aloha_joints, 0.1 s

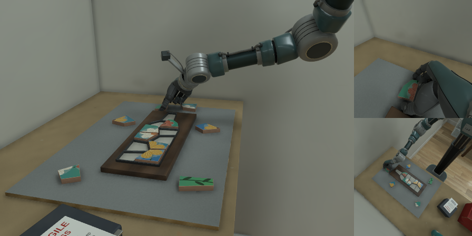R joints 12 37 -22 74 -8 -52 121, 576 -427 23, 54 9 -84, 16 -99 0, 45, tips 15 6 124, 15 88 126, 7 43 74, -10 41 66, -21 39 60. Torso joints 800. Base. Camera 276 502 354, 24 -90 -36, -97 -26 0
[0.202, 0.646, -0.376, 1.286, -0.135, -0.903, 2.117, 0.47, 0.015, 0.006, 0.124, 0.015, 0.088, 0.126, 0.007, 0.043, 0.074, -0.010, 0.041, 0.066, -0.021, 0.039, 0.060, 0.800, 0.000, 0.000, 0.000]

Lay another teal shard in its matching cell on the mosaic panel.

[0.202, 0.643, -0.371, 1.293, -0.137, -0.920, 2.121, 0.38, 0.015, 0.013, 0.124, 0.015, 0.085, 0.125, 0.007, 0.043, 0.073, -0.010, 0.041, 0.066, -0.021, 0.039, 0.060, 0.800, 0.000, 0.000, 0.000]
